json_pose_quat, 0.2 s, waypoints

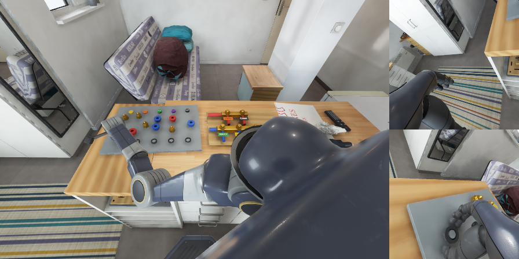R 701 -108 929, 0 0 -100, 100 -9 0, 42, tips 15 18 124, 24 75 125, 7 75 125, -10 40 66, -21 39 60. L 422 331 1064, 0 0 -100, -100 0 0, 96, tips 15 12 123, 21 -106 124, 4 -106 125, -13 -107 122, -28 -104 102. Base. Head -45 48. Camera 90 -54 1550, 47 -47 -74, -71 -71 0
{"right": {"position": [0.701, -0.108, 0.929], "rotation": [0.001, -0.738, -0.675, 0.000], "gripper": 0.042, "thumb": [0.015, 0.018, 0.124], "index": [0.024, 0.075, 0.125], "middle": [0.007, 0.075, 0.125], "ring": [-0.010, 0.040, 0.066], "little": [-0.021, 0.039, 0.060]}, "left": {"position": [0.422, 0.331, 1.064], "rotation": [0.002, 0.707, -0.707, 0.000], "gripper": 0.096, "thumb": [0.015, 0.012, 0.123], "index": [0.021, -0.106, 0.124], "middle": [0.004, -0.106, 0.125], "ring": [-0.013, -0.107, 0.122], "little": [-0.028, -0.104, 0.102]}, "base": [0.000, 0.000, 0.000], "head": [-0.784, 0.837]}

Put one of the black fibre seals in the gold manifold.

{"right": {"thumb": [0.015, 0.019, 0.125], "index": [0.024, 0.074, 0.125], "middle": [0.006, 0.075, 0.125], "ring": [-0.010, 0.040, 0.067]}, "left": {"position": [0.422, 0.331, 1.065]}}
